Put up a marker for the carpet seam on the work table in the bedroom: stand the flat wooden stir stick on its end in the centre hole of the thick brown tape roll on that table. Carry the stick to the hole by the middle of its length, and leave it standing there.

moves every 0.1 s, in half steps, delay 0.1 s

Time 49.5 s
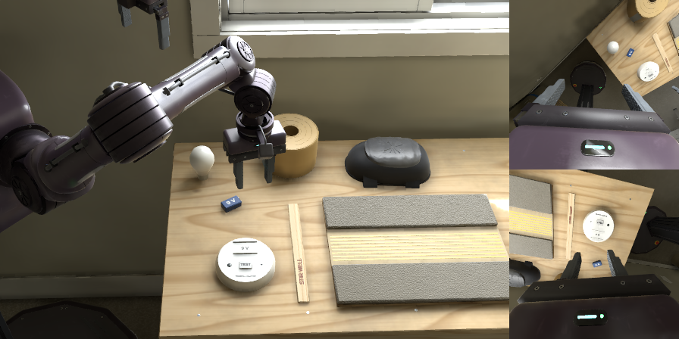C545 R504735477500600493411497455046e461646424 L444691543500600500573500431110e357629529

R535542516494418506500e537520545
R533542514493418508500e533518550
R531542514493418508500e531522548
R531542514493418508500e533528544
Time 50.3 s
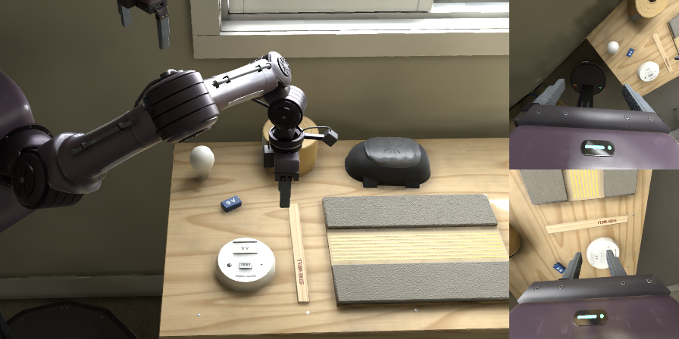C545 R518752483500598482510482402046e473655441 L444691543500600500573500431110e357629529

R520542505493418516500e520530535
R518540503495418518500e514524535
R514540501495418518500e512524533
R510538499495420518500e514528525
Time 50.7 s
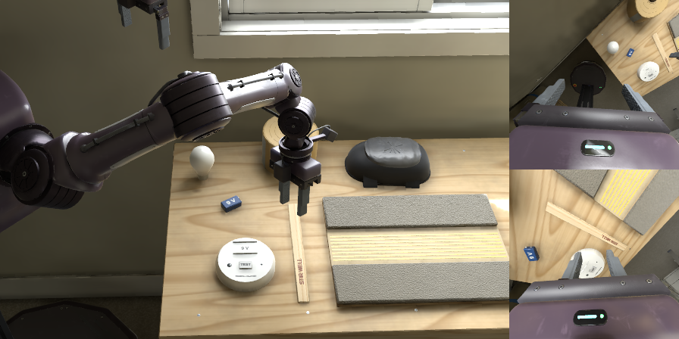C545 R524762484500597477568483429046e478662449 L444691543500600500573500431110e356629529

R508536497497422520500e510524523
R504532496499430518500e509520517
R502524498499442514500e507518509
R498516498499458510500
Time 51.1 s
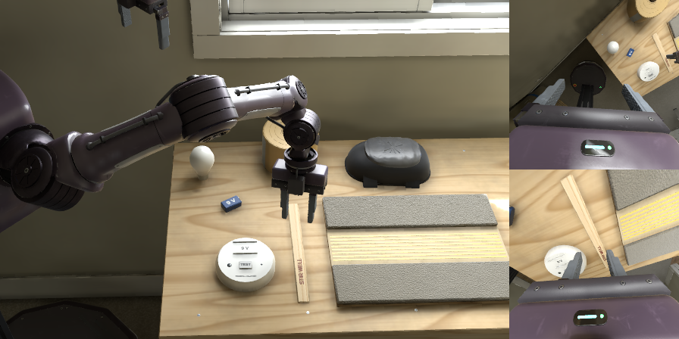C545 R526770484500597474598494479046e480667453 L444691543500600500573500431110e356629529

R498512496500472506500
R496506498500484504500
R496502500
R498502500500498500500
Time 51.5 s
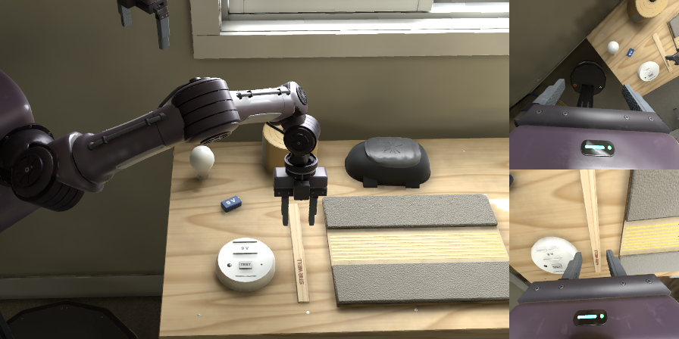C545 R526773483501597474600500504046e480668453 L444691543500600500573500431110e356629529

hold
hold
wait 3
R494498500
hold
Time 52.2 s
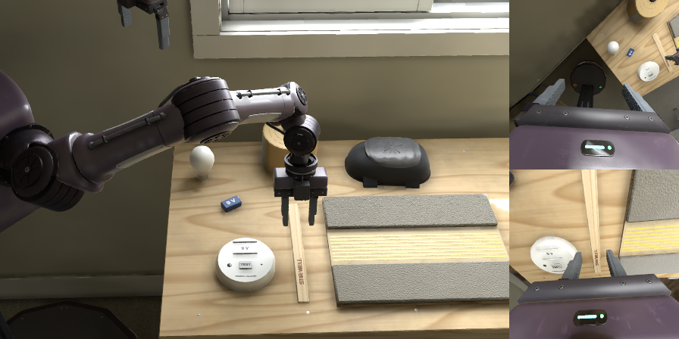C545 R526773483501597474600500504046e480668453 L444691543500600500573500431110e356629529

hold
R496502498
hold
hold
